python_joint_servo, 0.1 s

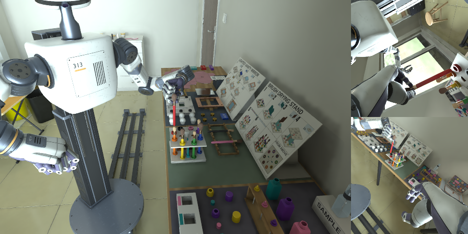R joints 40 84 -31 118 116 -72 -27, 400 -300 274, -15 9 -98, 50 87 0, 33, tips 16 23 124, 24 71 125, 6 71 125, -10 40 66, -21 39 59. L joints -21 35 32 129 122 -81 -140, 359 236 251, 76 -62 -22, 62 78 -4, 1, tips 15 -35 124, 16 -57 126, 6 -45 63, -10 -42 56, -22 -42 51. Torso joints 687. Base. Camera 912 -440 680, -54 67 -51, 78 62 -1
right.servo_j([0.699, 1.468, -0.533, 2.062, 2.024, -1.256, -0.466])
right.gripper.move(0.033)
right.move_thumb(0.016, 0.023, 0.124)
right.move_index(0.024, 0.071, 0.125)
right.move_middle(0.006, 0.071, 0.125)
right.move_ring(-0.010, 0.040, 0.066)
right.move_little(-0.021, 0.039, 0.059)
left.servo_j([-0.360, 0.616, 0.554, 2.246, 2.128, -1.412, -2.448])
left.gripper.move(0.001)
left.move_thumb(0.015, -0.035, 0.124)
left.move_index(0.016, -0.057, 0.126)
left.move_middle(0.006, -0.045, 0.063)
left.move_ring(-0.010, -0.042, 0.056)
left.move_little(-0.022, -0.042, 0.051)
torso.move(0.687)
base.move(0.000, 0.000, 0.000)

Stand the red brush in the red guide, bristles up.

right.servo_j([0.698, 1.470, -0.533, 2.064, 2.026, -1.254, -0.467])
left.servo_j([-0.334, 0.599, 0.483, 2.229, 2.087, -1.400, -2.488])
left.gripper.move(0.000)
left.move_thumb(0.017, -0.046, 0.121)
left.move_index(0.018, -0.046, 0.122)
